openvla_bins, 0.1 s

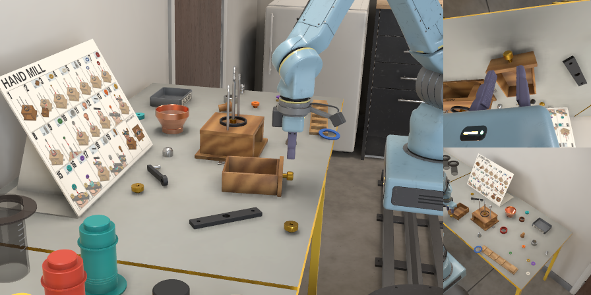R 146 10 1312, -2 94 35, -12 35 -93, 36. Base. Camera 1312, 2 -94 -35

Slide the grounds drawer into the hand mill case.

128 132 131 128 128 128 131 128 128 128
